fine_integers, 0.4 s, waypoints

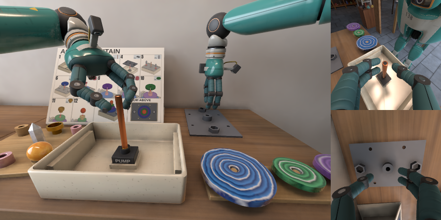R 612 -238 75, 1 0 -100, -98 21 -1, 54, tips 0 -36 145, 12 35 146, -12 35 146. L 431 42 143, -61 -49 -62, -62 78 1, 24, tips 0 22 146, 12 -20 146, -12 -20 146. Base. Head -9 21. Camera 195 -14 210, 93 -14 -35, -15 -99 0
61240,-23811,7519,-19729,24328,-112,5365,0,-3608,14502,1151,3467,14636,-1152,3467,14636,43133,4244,14338,7515,-21373,3549,2427,0,2173,14588,1152,-1972,14605,-1152,-1957,14642,0,0,0,-1487,3584

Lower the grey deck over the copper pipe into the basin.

60915,-23704,4990,-19765,24373,-11,4518,0,-3308,14502,1151,3161,14636,-1152,3162,14636,43118,4247,14366,7528,-21386,3570,2418,0,2240,14552,1151,-1994,14601,-1152,-1916,14642,3,0,0,-1489,3578
